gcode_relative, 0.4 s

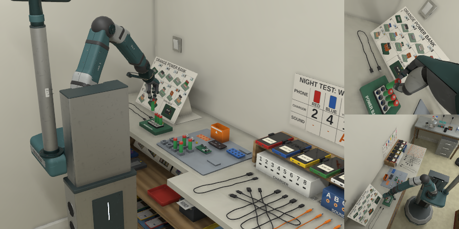R 319 -498 158, 0 0 -100, 44 -90 0, 5, tips 15 32 124, 16 60 125, 6 44 63. Base. Camera -1553 620 960, 77 -51 -38, -55 -83 0

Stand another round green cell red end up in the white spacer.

G91 G1 X2.1 Y-0.9 Z-44.4 A0.2 B0.2 C0.1 S0.0
